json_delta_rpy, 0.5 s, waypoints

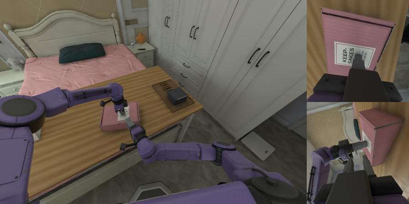R 473 78 147, 88 44 -14, -16 -1 -99, 30. L 585 124 91, 0 0 -100, -100 0 0, 0. Base. Head -9 48. Camera 127 -12 688, 66 -10 -75, -15 -99 0

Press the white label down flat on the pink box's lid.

{"right": {"position": {"x": 0.7, "y": 0.4, "z": 0.0}}, "left": {"position": {"x": -28.3, "y": 0.3, "z": 0.0}, "rotation": {"roll": 0.0, "pitch": 0.1, "yaw": 0.5}}}
